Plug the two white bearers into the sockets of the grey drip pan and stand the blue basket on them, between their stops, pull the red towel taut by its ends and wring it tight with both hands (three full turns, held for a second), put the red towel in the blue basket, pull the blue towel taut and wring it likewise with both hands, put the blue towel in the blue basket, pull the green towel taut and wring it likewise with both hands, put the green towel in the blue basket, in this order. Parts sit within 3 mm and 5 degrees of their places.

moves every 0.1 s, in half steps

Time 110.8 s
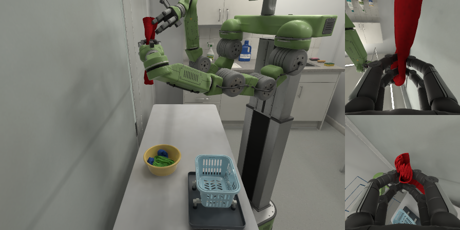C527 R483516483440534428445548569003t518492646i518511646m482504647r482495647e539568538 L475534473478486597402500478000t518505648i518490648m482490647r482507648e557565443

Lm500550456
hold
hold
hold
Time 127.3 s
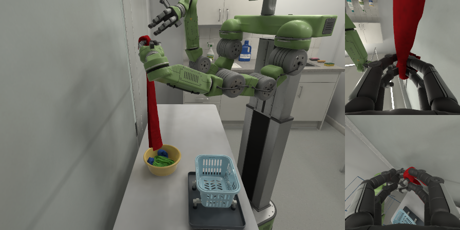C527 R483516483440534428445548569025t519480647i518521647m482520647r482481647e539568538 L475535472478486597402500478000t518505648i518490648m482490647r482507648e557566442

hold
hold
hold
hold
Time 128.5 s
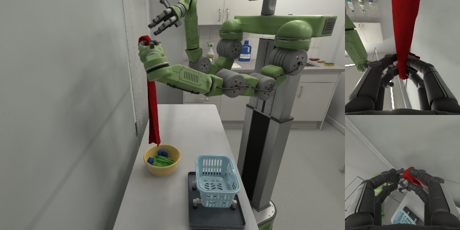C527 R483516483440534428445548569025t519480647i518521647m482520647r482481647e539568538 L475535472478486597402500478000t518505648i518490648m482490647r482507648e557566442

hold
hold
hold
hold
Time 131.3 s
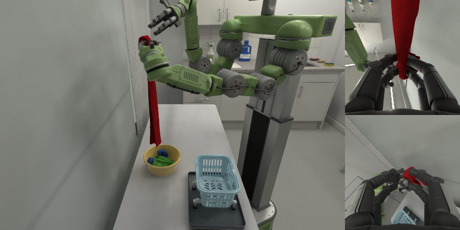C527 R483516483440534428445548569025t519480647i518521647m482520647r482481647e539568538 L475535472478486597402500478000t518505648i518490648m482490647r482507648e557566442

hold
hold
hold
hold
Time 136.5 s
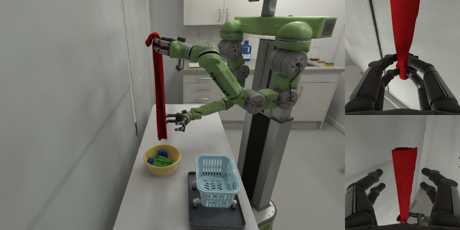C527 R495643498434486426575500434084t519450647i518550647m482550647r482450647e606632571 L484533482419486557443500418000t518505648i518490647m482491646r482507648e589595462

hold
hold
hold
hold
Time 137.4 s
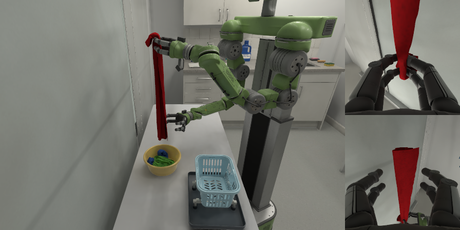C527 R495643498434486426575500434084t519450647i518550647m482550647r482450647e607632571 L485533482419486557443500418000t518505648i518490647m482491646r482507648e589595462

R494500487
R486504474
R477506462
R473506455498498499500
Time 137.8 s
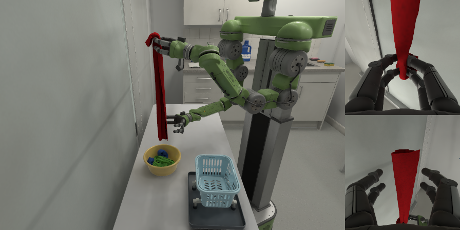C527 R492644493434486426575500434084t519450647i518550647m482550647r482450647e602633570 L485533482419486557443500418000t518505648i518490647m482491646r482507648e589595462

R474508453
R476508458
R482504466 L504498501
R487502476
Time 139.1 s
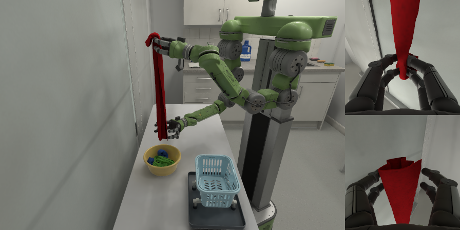C527 R486645482435486425575500434084t519450647i518550647m482550647r482450647e592635566 L484533482419486557443500418000t518505648i518490647m482491646r482507648e589595462

hold
Rt500502500m500496500r500504500
Ri500496500m500496500r500504500
Ri500496500m500496500r500504500
Rt500501500i500496500m500495500r500505500
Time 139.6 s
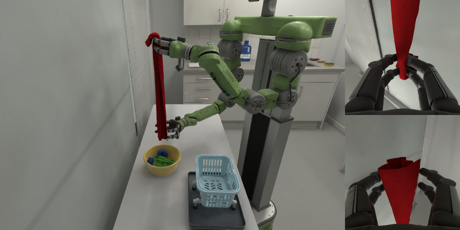C527 R486645482435486425575500434074t519456647i518545647m482545647r482455647e592635566 L484533482419486557443500418000t518505648i518490647m482491646r482507648e589595462

Rt500504500i500496500m500495500r500505500
Ri500495500m500495500r500505500
Rt500505500m500495500r500505500
Rt500505500i500495500m500495500r500505500
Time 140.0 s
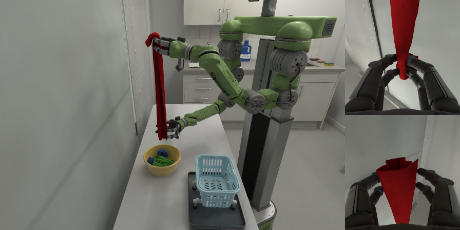C527 R486645482435486425575500434065t519459647i518540647m482539647r482461647e592635566 L484533482419486557443500418000t518505648i518490647m482491646r482507648e589595462

Rt500505500i500495500m500495500r500505500
Rt500505500i500495500m500495500r500505500
Rt500505500i500495500m500495500r500505500
Rt500505500i500494500m500495500r500505500
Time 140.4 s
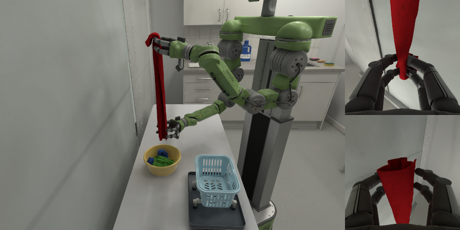C527 R486645482435486425575500434053t519466647i518534647m482533647r482467647e592635566 L484533482419486557443500418000t518505648i518490647m482491646r482507648e589595462

Rt500506500i500494500m500494500r500506500
Rt500506500i500494500m500494500r500506500
Rt500506500i500494500m500494500r500506500
Rt500506500i500494500m500494500r500506500
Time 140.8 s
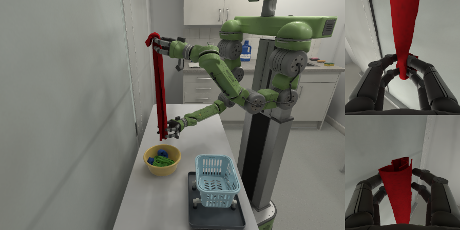C527 R486645482435486425575500434039t519473647i518528647m482527647r482473647e592635566 L484533482419486557443500418000t518505648i518490647m482491646r482507648e589595462

Rt500506500i500494500m500494500r500506500
Rt500506500i500494500m500494500r500506500
Rt500506500i500494500m500494500r500506500
Rt500506500i500494500m500494500r500506500
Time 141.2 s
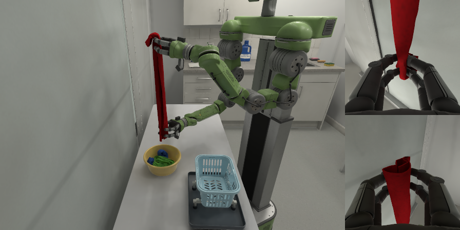C527 R486645482435486425575500434025t519480647i518521647m482520647r482480647e592635566 L484533482419486557443500418000t518505648i518490647m482491646r482507648e589595462

Rt500506500i500494500m500494500r500506500
Rt500506500i500493500m500494500r500506500
Rt500506500i500493500m500494500r500506500
Rt500506500i500493500m500494500r500506500
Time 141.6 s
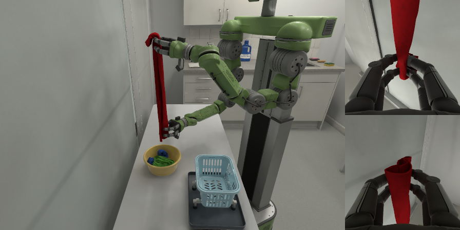C527 R486645482435486425575500434010t519488647i518513647m482513647r482487647e592635566 L484533482419486557443500418000t518505648i518490647m482491646r482507648e589595462

Rt500506499i500493499m500494499r500506499
Rt500506499i500493499m500494499r500506499
Rt500506500i500494500m500494500r500506500
Ri500493500
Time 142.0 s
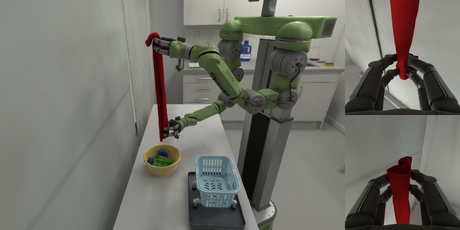C527 R486645482435486425575500434001t519492647i518509647m482509647r482491647e592635566 L484533482419486557443500418000t518505648i518490647m482491646r482507648e589595462

Rt500502499i500497499m500493499r500507499
Rm500491498r500509498
Rt500519491i500474486m500475487r500525487
Rt500532480i500457469m500458469r500542469
Rt500541469i500447452m500448451r500552451
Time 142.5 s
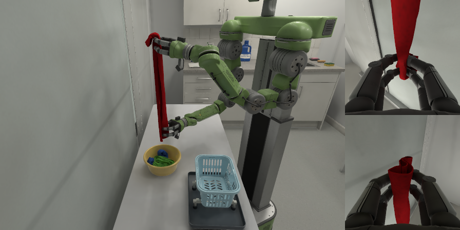C527 R486645482435486425575500434000t519493647i518509648m482508648r482492648e592635566 L484533482419486557443500418000t518505648i518490647m482491646r482507648e589595462

hold
Rm500449452
hold
hold
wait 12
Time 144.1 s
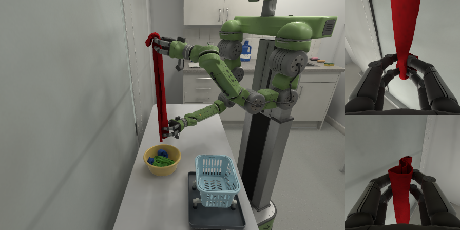C527 R486645482435486425575500434000t519494647i518509648m482508648r482492648e592635566 L484533482419486557443500418000t518505648i518490647m482491646r482507648e589595462

R493496508502502505500 L507500498500502500500
R483494519503504510500 L515504494500504500500
R472490533505506516500 L522508491501506498500
R461484546509508524500 L529512489499510497500
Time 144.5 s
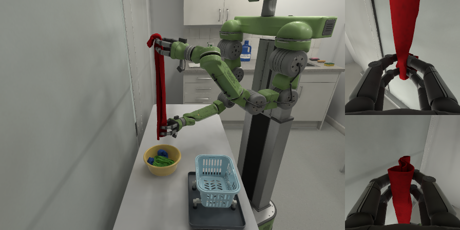C527 R483645485434484426574504433000t519494647i518509648m482508648r482492648e590636565 L486534481420486558441500419000t518505648i518490647m482491646r482507648e590595461

R448478560512510532500 L537516483497512497500
R437472573514512539500 L543520479495512496500
R432466582517512542500t499539470 L548526478491512495500
R433460585519512543500 L547528480489512494500
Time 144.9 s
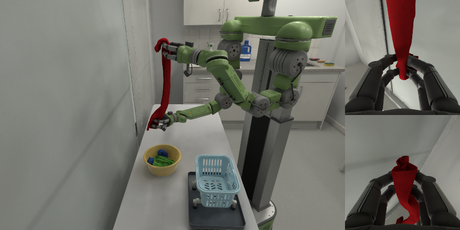C527 R469639501435473429563532430000t519494647i518509648m482508648r482492648e583636562 L495539476425491566434499425000t518505648i518490647m482491646r482507648e593597458

R437454586519510543500 L547530480489510494500
R442448588519506544500 L545530480489506496500
R451438589521500543500 L537532479487502500500
R459432588522494541500 L528534480484496505500
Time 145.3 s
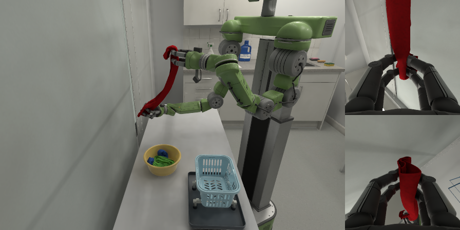C527 R457628520442464427545560434000t519494647i518509648m482508648r482492648e568635563 L504546472428498570431495428000t518505648i518490647m482491646r482507648e598600456

R468424588522490539500r500551453 L517540481476490515500
R476420587524488536500 L508546484466486526500
R485418580523488531500 L497552484445480543500
R491418571523488527500 L490554486428476556500
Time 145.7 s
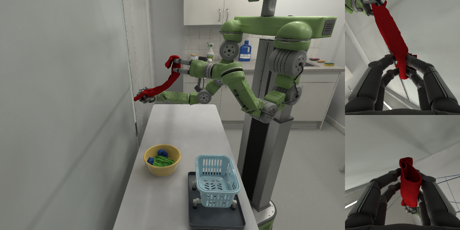C527 R451612538458464417531580450000t519494647i518509648m482508648r482492648e552629571 L505556468421501561443463427000t518505648i518490647m482491646r482507648e604606459

R494422555522490522500 L487552489417474558500
R496428541519494517500 L488548492412474559500i500552454
R498434531516496514500 L494546494407476555500m500548459
R499436523514498513500 L499546496404478552500
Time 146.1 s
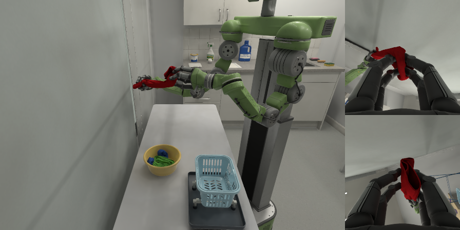C527 R450597548467471410522590463000t519494647i518509648m482508648r482492648e543622578 L502567466411500545482409463000t519505648i518490647m482492645r482507648e611615465

R499440516513500511500 L504544499403478547500
R499442510514502509500 L508544503402478545500
R496442505514504507500 L514544503399478541500
R494444500514506507500 L518546504397480536500
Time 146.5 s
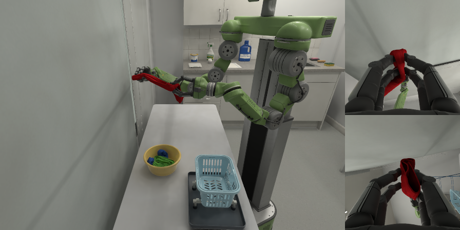C527 R449585550468479408515595473000t519494647i518509648m482508648r482492648e538617581 L502577466405497531514407534000t519505648i518490647m482492645r482507649e621622471

R491444495513508506500 L523548508396482532500
R489444488515508505500 L528550512395482528500
R488442481517510506500 L533554515392484524500
R486438472518514508500 L534558518393486522500
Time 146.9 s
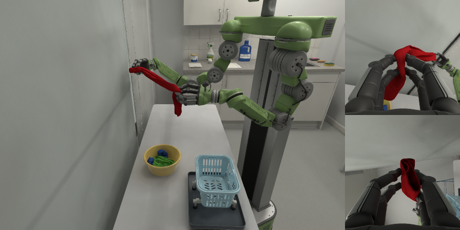C527 R446573548463488408510598483000t519494647i518509648m482508648r482492648e535613582 L507588468402497521521462590000t519505648i518490647m482492645r482507649e634626475

R485430457523516514500 L534570524394488519500
R487424440528518518500 L533582533400492514500
R496424420534516524500 L523592538425498508500
R507430407541514529500 L506600538454500503500
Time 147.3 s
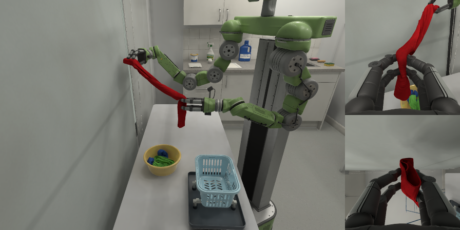C527 R442559536453501412496600503000t519494647i518509648m482508648r482493648e529607577 L513605475401500516515531594000t519505648i518490647m482492645r482508649e648628477

R518438398544510532500e464474450 L488604536484502497500e513504492
R531448397546504533500e466476444 L474604533508502490500m500547460
R546458397546502533500 L461602527522500486500
R561464403545500535500 L451594519524498487500
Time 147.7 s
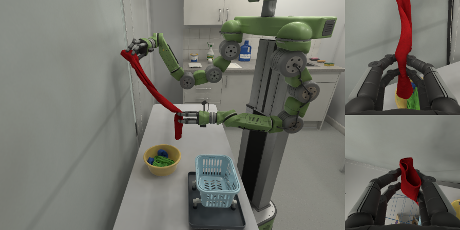C527 R447548515447518417474590536000t520494647i518509648m482508648r482493648e523601565 L508627482402505517517530594000t519505648i518490647m482492645r482508649e647629473

R577472410543498534500 L444584510522496486500
R587480418541496533500 L437574504515494486500
R589490425538496530500 L435562499511494487500
R587494432535494527500e519496432 L436552495508494488500
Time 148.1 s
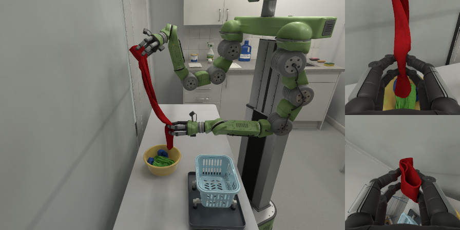C527 R464544497442529423454566559000t520494647i518509648m482508648r482493648e526599550 L494644484402512514516517597000t519505648i518490647m482492645r482508649e633632473

R576498446528494522500e520496441 L444540496508496490500
R561502458522496516500e521500452 L454530497505496491500
R546504469515496512500e524496466 L469520498504498493500
R532502481510498508500e520498479 L481510500504498495500
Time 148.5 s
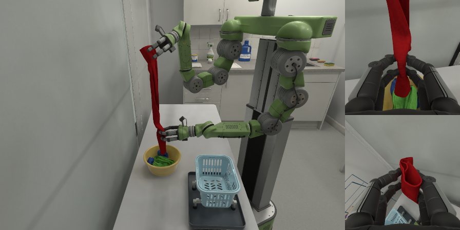C527 R476545488440533427445550567000t520494647i518509648m482508648r482493648e531598540 L484651483402517512514512598000t519505648i518490647m482492645r482508649e622631473

R518502491507498504500e510500491 L494506500
Re501498496
hold
R502496501
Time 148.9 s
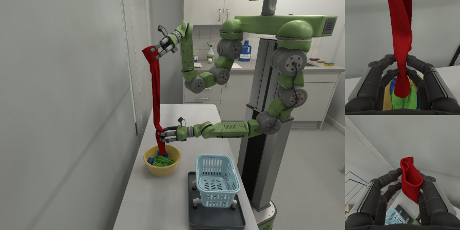C527 R479545486440534428443545569000t520494647i518509648m482508648r482493648e533598539 L483652483402518512514510599000t519505648i518490647m482492645r482508649e620630473

hold
hold
L501498498
hold
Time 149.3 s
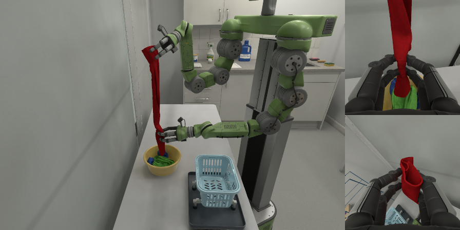C527 R479545486440534427443546568000t520494647i518509648m482508648r482493648e532598539 L482652483402518512514510599000t519505648i518490647m482492645r482508649e620630473

hold
hold
hold
hold
L502498501
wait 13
R504496501 Lt499469477i500544466m500539471r500456463
R504492501 Lt499498494i500512491m500508494r500487489
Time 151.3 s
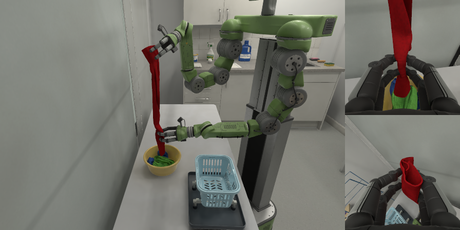C527 R479545486440534427443546568000t520495647i518509648m482508648r482493648e532598539 L482652483402518512514510599000t519506648i518491647m482492645r482508649e620630473

R504488501e504488501 Lt499532500i500474500m500472502r500528499e498502499
R502486501e502488501 Lt499538500i500462500m500461502r500538498
R504484499 Lt500539500i500458501m500456502r500543498
R504480499 Lt500518499i500478500m500477500r500523499
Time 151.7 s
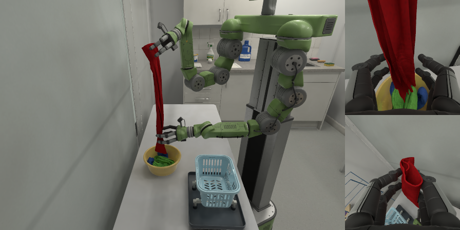C527 R479542486440534427443546568000t520495647i518509648m482508648r482493648e532596539 L482652483402518512514510599072t518545647i518457647m482455647r482544646e620630473

R504476501 Lt500505499i500493499m500493499r500507499
R502472501 Lt500499500m500502500
R502468501 Lt500498500i500501500r500498500
R504464501t499538471
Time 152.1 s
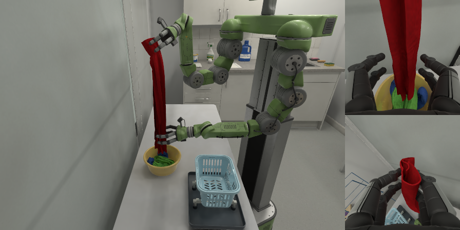C527 R479536486440535427443546568000t519495647i518509648m482508648r482493648e531590538 L482652483402518512514510599076t518546646i518454646m482454647r482546646e620630473

R504460501
R504462501
R504462501
R504464501
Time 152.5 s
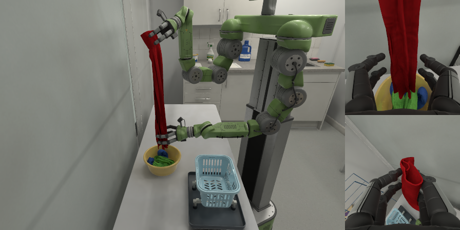C527 R479528486440534427443546568000t520495647i518509648m482508648r482493648e528583537 L482652483402518512514510599075t518545646i518454647m482454647r482546646e620630473

R504466501
R504472499
R504476499
R504482501
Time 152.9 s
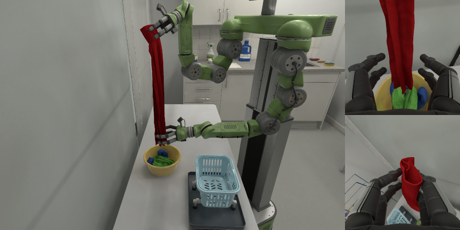C527 R479523486441535427443546568000t520495647i518509648m482508648r482493648e527577536 L482652483402518512514510599075t518545646i518454647m482454647r482546646e620630473

R504486501
R502492501
hold
hold
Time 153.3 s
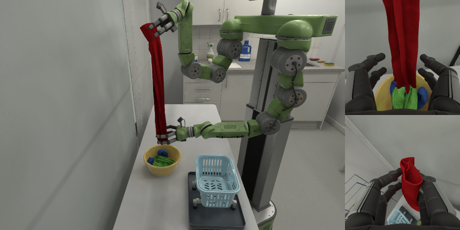C527 R479521486440534427443546568000t520495647i518509648m482508648r482493648e527576536 L482652483402518512514510599075t518545646i518454647m482454647r482546646e620630473

hold
hold
hold
hold
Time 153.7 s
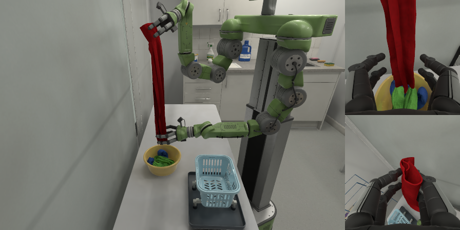C527 R479521486440534427443546568000t520495647i518509648m482508648r482493648e527576536 L482652483402518512514510599075t518545646i518454647m482454647r482546646e620630473

hold
hold
hold
R506498502
